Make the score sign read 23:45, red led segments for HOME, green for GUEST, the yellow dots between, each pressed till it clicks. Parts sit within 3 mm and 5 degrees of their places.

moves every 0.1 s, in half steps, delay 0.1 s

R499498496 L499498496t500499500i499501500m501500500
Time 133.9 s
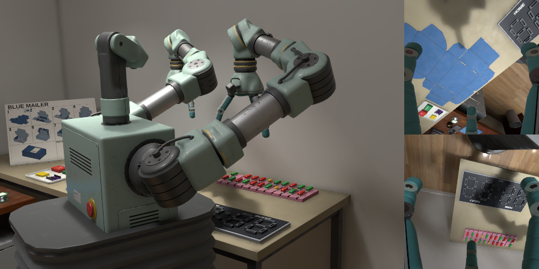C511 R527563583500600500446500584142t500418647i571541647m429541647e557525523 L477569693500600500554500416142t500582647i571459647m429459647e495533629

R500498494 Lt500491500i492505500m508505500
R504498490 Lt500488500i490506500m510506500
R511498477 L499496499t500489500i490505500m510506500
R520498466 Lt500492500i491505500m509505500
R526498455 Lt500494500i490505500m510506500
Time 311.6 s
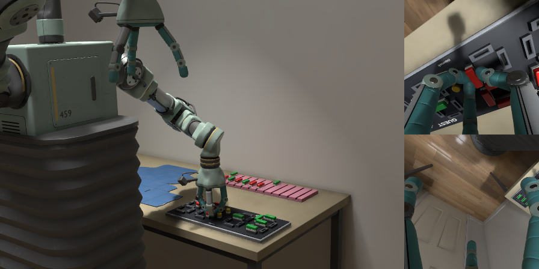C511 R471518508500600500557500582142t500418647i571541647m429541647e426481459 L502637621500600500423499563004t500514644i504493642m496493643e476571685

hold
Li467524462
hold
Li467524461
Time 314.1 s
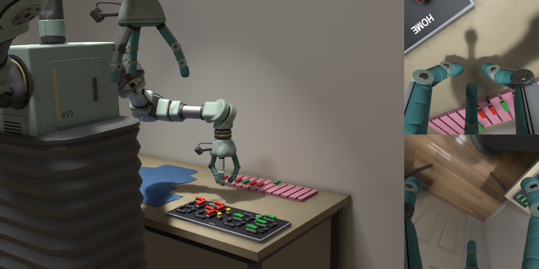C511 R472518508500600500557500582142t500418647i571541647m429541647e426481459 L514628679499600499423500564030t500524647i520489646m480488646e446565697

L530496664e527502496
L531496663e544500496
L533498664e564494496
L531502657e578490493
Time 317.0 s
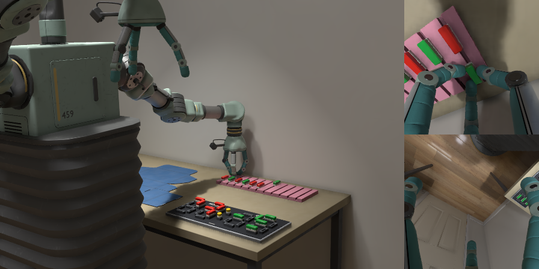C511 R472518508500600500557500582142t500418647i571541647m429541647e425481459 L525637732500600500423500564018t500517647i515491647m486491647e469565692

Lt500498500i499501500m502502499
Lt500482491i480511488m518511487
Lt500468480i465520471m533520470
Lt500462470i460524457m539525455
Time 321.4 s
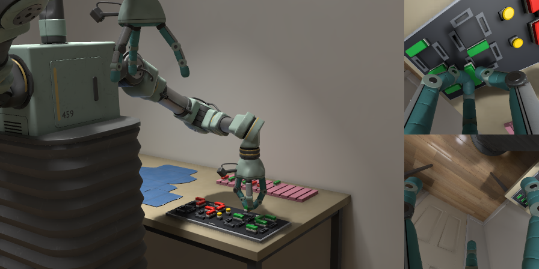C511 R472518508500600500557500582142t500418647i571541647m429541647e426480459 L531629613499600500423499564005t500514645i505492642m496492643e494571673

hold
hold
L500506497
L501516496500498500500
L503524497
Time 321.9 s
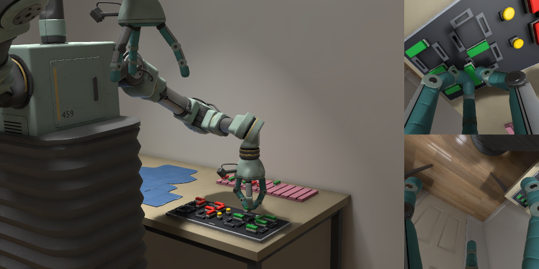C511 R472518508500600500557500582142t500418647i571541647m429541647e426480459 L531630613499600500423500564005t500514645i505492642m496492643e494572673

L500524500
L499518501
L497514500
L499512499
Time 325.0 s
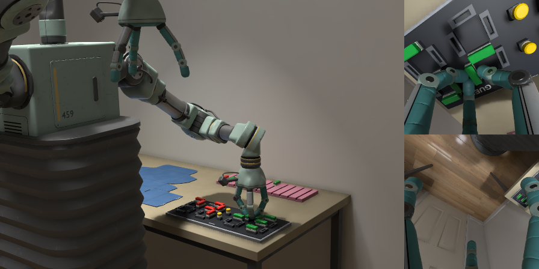C511 R472518508500600500557500582142t500418647i571541647m429541647e426480459 L531635613499600500422500563012t500518645i508491642m493490643e492576671

L510452535t500505502i510498504m489498503e505462525
L522466571t500502502e488460540
L533478605t500500501i504499501e476456552
L543490632i502500500e467458555
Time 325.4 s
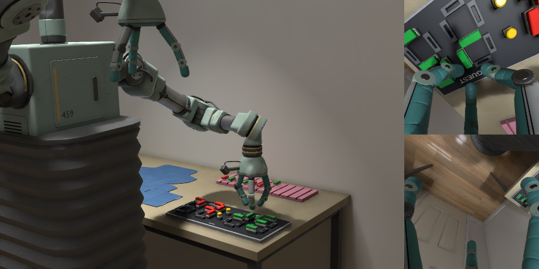C511 R471518508500600500557500582142t500418647i571541647m429541647e426480459 L534628619499600500422500563028t500524647i518489646m482488646e492570675

L549496643i502500500m499500500e464464549
L550496647e466474539
L550496647e472484528
L549496649501502499500e477492520
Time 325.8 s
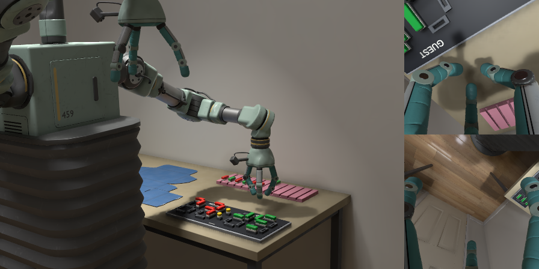C511 R472518508500600500557500582142t500418647i571541647m429541647e426480459 L542628642499600499422500563030t500523647i520489646m481488646e487563684

L549496649e487496510
L549496649e499498501
L549496649e511496494
L549498649e526494486
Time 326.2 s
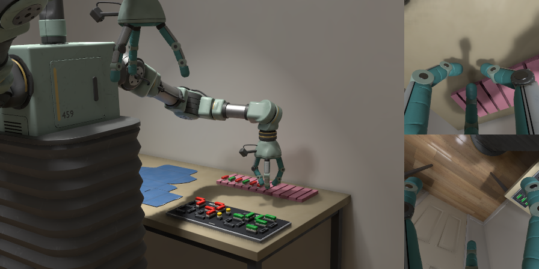C511 R472518508500600500557500582142t500418647i571541647m429541647e425480459 L551628667499600499423500564030t500523647i520488646m480488646e483562686

L549498646e543492478
L546502637
L540510623
L528514591
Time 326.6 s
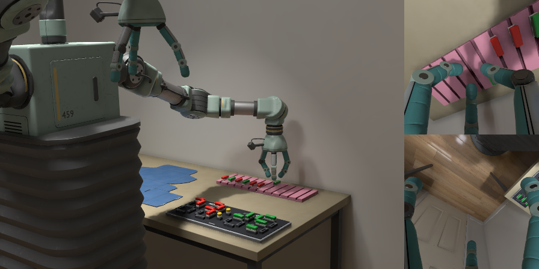C511 R472518508500600500557500582142t500418647i571541647m429541647e425481459 L559628691499600499423500564030t500523647i520488646m480488646e488561684

L517512557
L505506525
hold
L497498500
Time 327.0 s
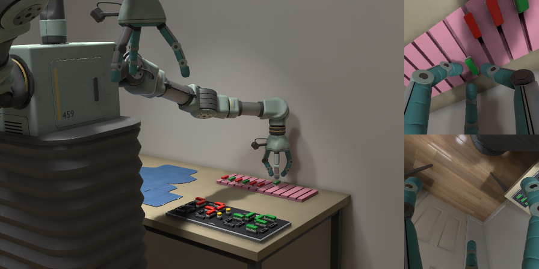C511 R472518508500600500557500582142t500418647i571541647m429541647e425481459 L563631700499600499423500564030t500523647i520488646m480488646e496560678

hold
hold
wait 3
L494494497
hold
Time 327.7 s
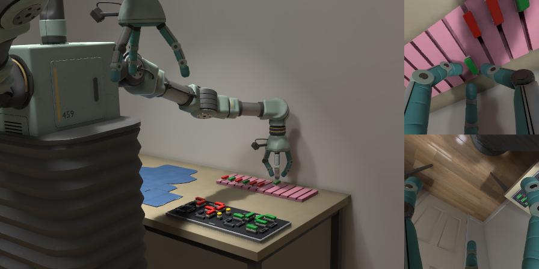C511 R472518508500600500557500582142t500418647i571541647m429541647e425481459 L563631700500600500423500564030t500523647i520488646m480488646e497560678

hold
hold
hold
L499514496500502500500
L499530493
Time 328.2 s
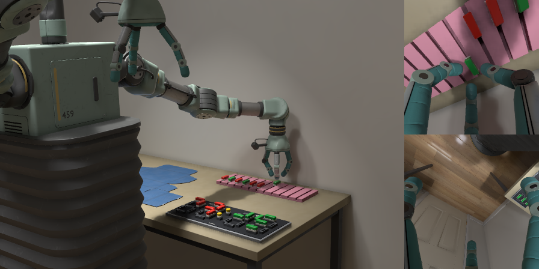C511 R472518508500600500557500582142t500418647i571541647m429541647e425481459 L562631700500600500423500564030t500523647i520488646m480488646e496560678

L499538493
L497530494
L497516497
hold
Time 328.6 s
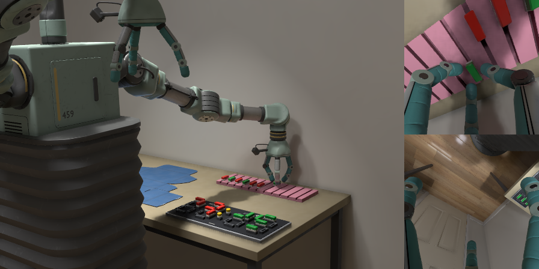C511 R472518508500600500557500582142t500418647i571541647m429541647e425481459 L563636700499600500424499564030t500523647i520488646m480488646e499562675

hold
hold
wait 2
Lt500495500i496502500m503502500
hold
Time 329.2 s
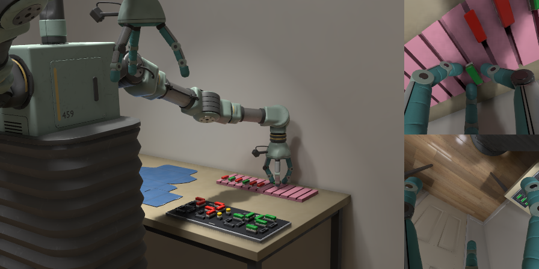C511 R472518508500600500557500582142t500418647i571541647m429541647e425481459 L563638700499600500424500565030t500523647i520488646m480488646e499562674

Lt500495500
Lt500495500i496502500m503502500
Lt500495500i496502500m503502500
Lt500497500m503502500
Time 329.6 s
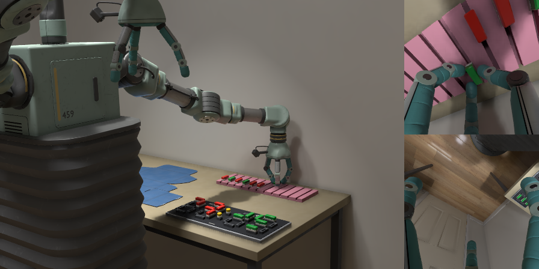C511 R472518508500600500557500582142t500418647i571541647m429541647e425481459 L563638700499600500424499565021t500518647i516490646m483490646e499562674

Lt500500499i496503500m504502500
Li496503500m499500500
Lt500500499i495503500
Lt500491496i491506495m509506495
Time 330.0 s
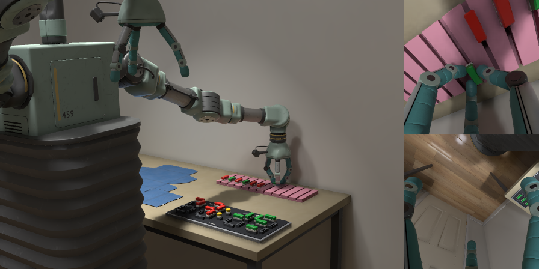C511 R472518508500600500557500582142t500418647i571541647m429541647e425481459 L563637700499600500424500565017t500518647i513492647m486491647e499562674

Lt500475487i474516480m528516481
Lt500464475i463523461m539523463
L496498499t500462470i466524460m534523463
L496504499t500462470i466524458m534523461
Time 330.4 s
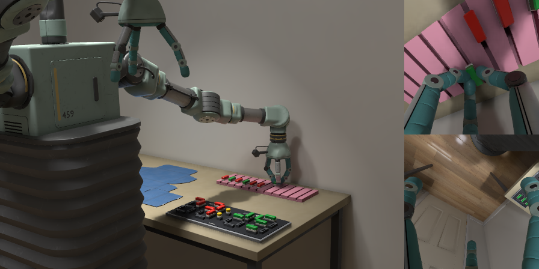C511 R472518508500600500557500582142t500418647i571541647m429541647e425481459 L563638700499600500424499565006t500515646i505493644m495493643e499562674

L496506499t500464472i466524459
Lm533524462
L496492499
L496480499
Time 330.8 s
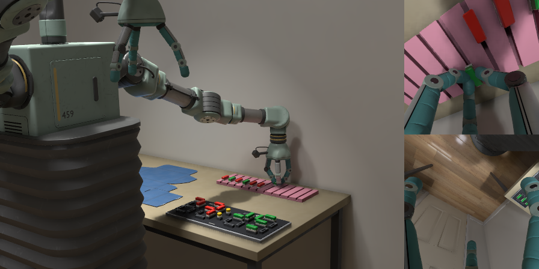C511 R471518508500600500557500582142t500418647i571541647m429541647e425481459 L563638700500600500424499564005t500514645i505492643m495492642e500563674

L496466499
L496450499
L494452497
hold
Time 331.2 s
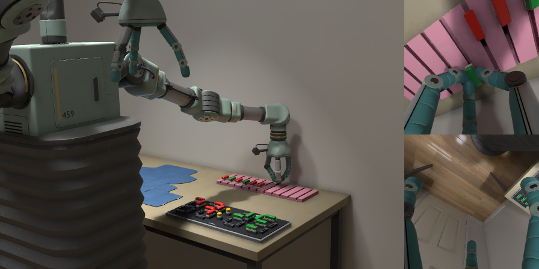C511 R472518508500600500557500582142t500418647i571541647m429541647e425481459 L563635700499600500424499564005t500514645i505492643m495492642e498561676

L493482499
hold
hold
hold
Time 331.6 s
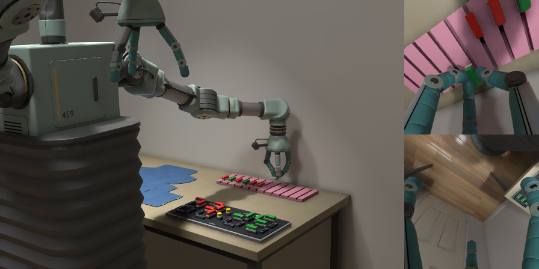C511 R471518508500600500557500582142t500418647i571541647m429541647e425481459 L563631699500600500424500565005t500514645i505492643m495492642e497560678

L490484484
L480474463
L468468428
L454474396
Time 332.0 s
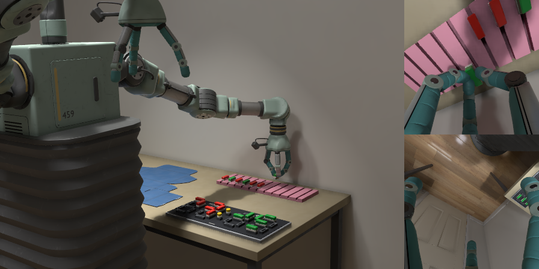C511 R472518508500600500557500582142t500418647i571541647m429541647e425481459 L562630698499600500424500564005t500514645i505492643m495492642e495560680

L443482371
L434490357
L433494350e465512515
L432498345
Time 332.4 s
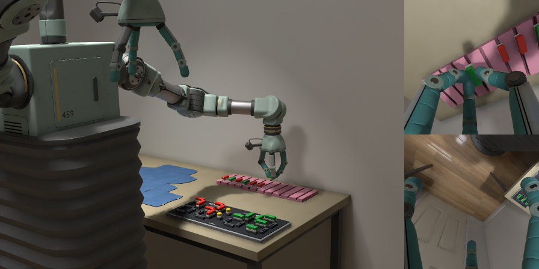C511 R471518508500600500557500582142t500418647i571541647m429541647e425481459 L555626680500600501424499565005t500514645i505492643m495492642e485560687

L433498347
L433498347e510502493
L435496348e521504485
L433498347e533510473
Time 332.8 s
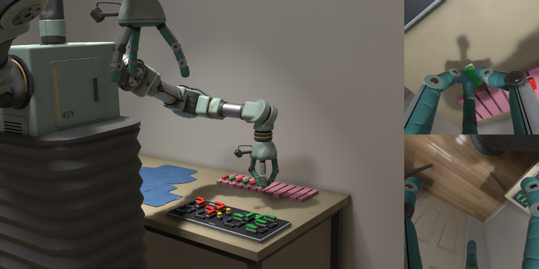C511 R472518508500600500557500582142t500418647i571541647m429541647e426481459 L544626655500600501424499565005t500514645i505492643m495492642e482561688

L435496348e541516465
L435498348e547530451
L437496348e548544441
L437498351e550556425
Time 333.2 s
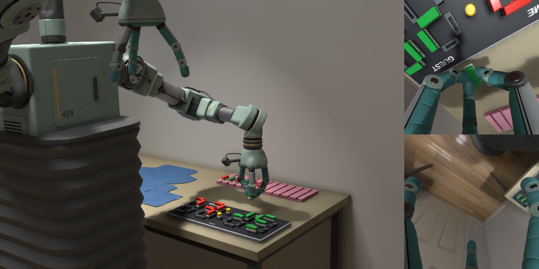C511 R472518508500600500557500582142t500418647i571541647m429541647e426480459 L534627630500600501424499565005t500514645i505492643m495492642e488563683

L444502370e542558422
L454506394e532554429
L469510432
L483512463
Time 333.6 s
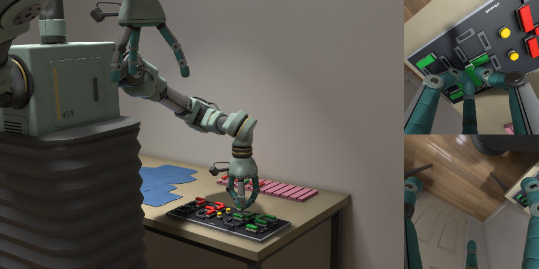C511 R472518508500600500557500582142t500418647i571541647m429541647e426480459 L524627608500600501424499565005t500514645i505492643m495492642e495572671

hold
L497504497
hold
hold
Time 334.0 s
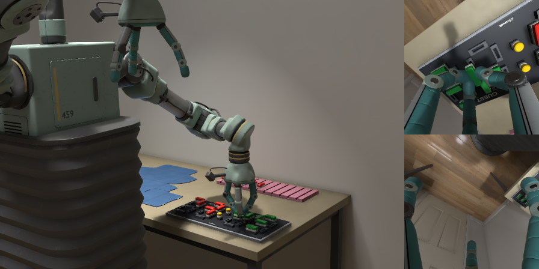C511 R472518508500600500557500582142t500418647i571541647m429541647e426480459 L523629603499600500424499564005t500514645i505492643m495492642e496575668

hold
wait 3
L499498501
hold
hold
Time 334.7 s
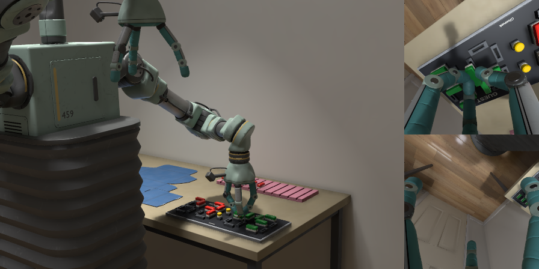C511 R472518508500600500557500582142t500418647i571541647m429541647e426480459 L523629603499600500424499565005t500514645i505492643m495492642e496575668

hold
L499506499500498500500
L500514497
L500520497
L499520499499498499500
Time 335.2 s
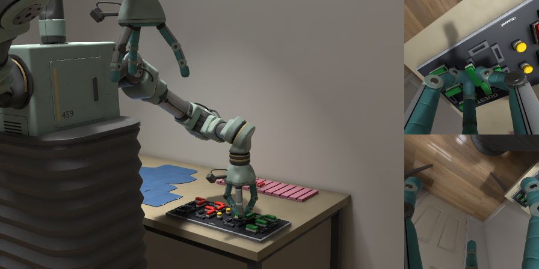C511 R472518508500600500557500582142t500418647i571541647m429541647e426480459 L523631603499600500423499564005t500514645i505492643m495492642e495576668

L499518499
L497514500
L497512500
L497510500
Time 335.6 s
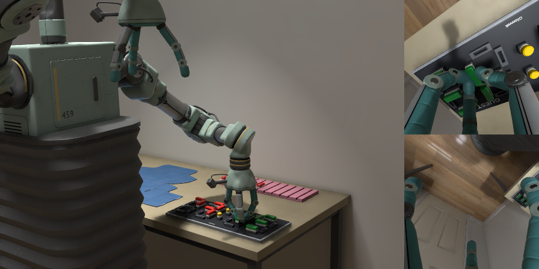C511 R472518508500600500557500582142t500418647i571541647m429541647e426480459 L523634603500600499423500563005t500514645i505492643m495492642e493578667

hold
hold
hold
hold
L497508500
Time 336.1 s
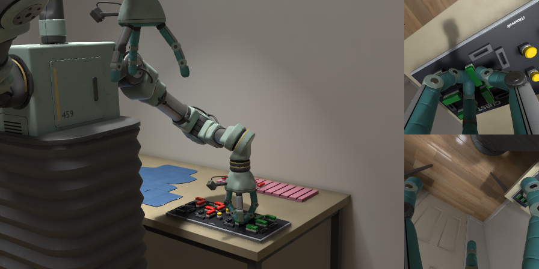C511 R472518508500600500557500582142t500418647i571541647m429541647e426480459 L523636603500600499423500563005t500514645i505492643m495492642e493579667

L497518500
L497528500e486526486
L497536500e482530484
L497536500501500501500
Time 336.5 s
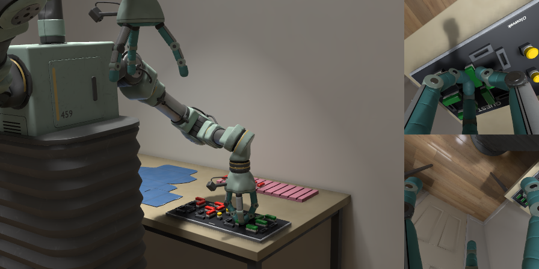C511 R471518508500600500557500582142t500418647i571541647m429541647e426480459 L523636603500600499423501563005t500513645i505492643m495492642e492580666

L497530500
L497518500
L497506500
L497498500
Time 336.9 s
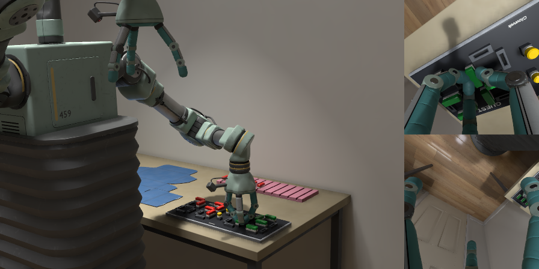C511 R471518508500600500557500582142t500418647i571541647m429541647e426481459 L523637603500600500423500563005t500513644i504492643m495492642e492581666

L497494500
L497494500
hold
hold
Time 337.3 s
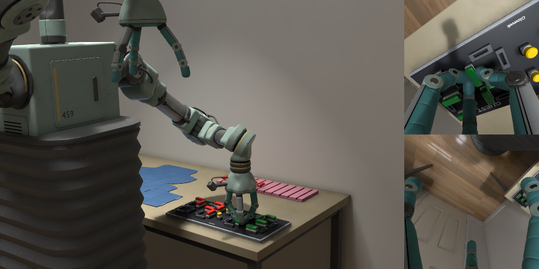C511 R472518508500600500557500582142t500418647i571541647m429541647e426481459 L523636603499600500423500564005t500513644i505492643m495492642e493580666

hold
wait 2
Lt500480489i480515483m519514484
Lt500499500i499500500m501500500
Lt500501500i501499500m499499500
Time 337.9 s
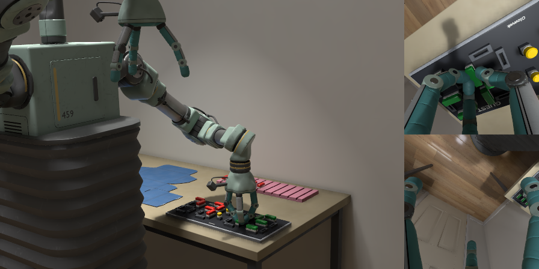C511 R472518508500600500557500582142t500418647i571541647m429541647e426480459 L523636603500600500423500563006t500514645i505492644m495492642e493579666

L497492500t500502500i502499500m498499500
L497470500t500503499i502499499m498499499
L497444500t500506500i508497501m493498501e524468507
L496430507t500507501i510498502m490498503e528456514
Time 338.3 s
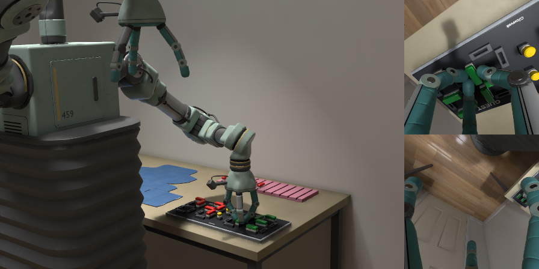C511 R472518508500600500557500582142t500418647i571541647m429541647e426480459 L523634603500600500423500563013t500518645i508490644m492490643e493579667

L491434517t500504501i510498502m490498503e521454521
L487454530500502500500m493499502e505458531
L484472541i504500501e493462538
L484486541t500500501m497500501e484472535
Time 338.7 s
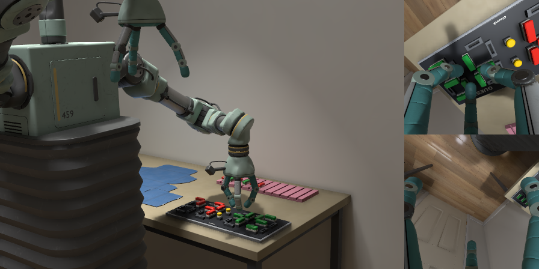C511 R472518508500600500557500582142t500418647i571541647m429541647e426480459 L522624606500600500423500564028t500523646i518488646m482488646e496571670

L488494534
L491496520t500501500
Li501500500
hold
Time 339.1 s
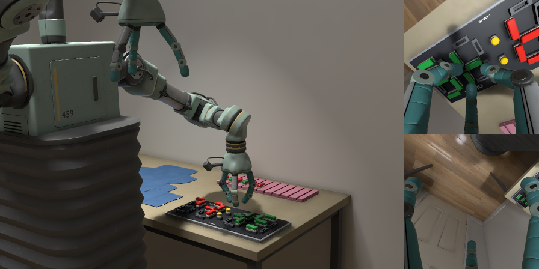C511 R471518508500600500557500582142t500418647i571541647m429541647e426480459 L521624611500600500423500564030t500523647i520488646m480488646e494567676

hold
hold
hold
B498501505
B491502518
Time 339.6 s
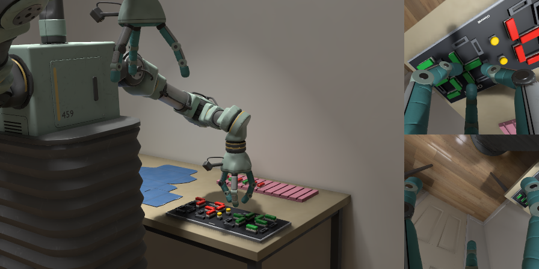C511 R472518508500600500557500582142t500418647i571541647m429541647e426480459 L521624611500600500423500564031t500524646i520488646m480488646e494567676

B480504537
B471505554
B466506563
B465506565
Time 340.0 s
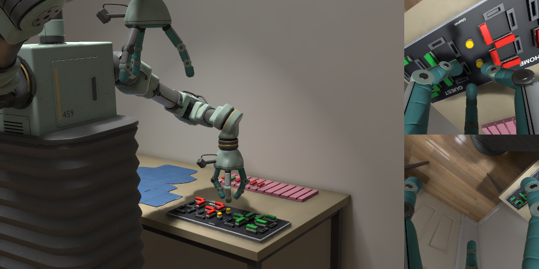C511 R473519518499600500549500587142t500418647i571541647m429541647e431480467 L513624625499600500418499557031t500524646i520488647m480488646e480566689

B468505558
B476504545
B487502525
hold
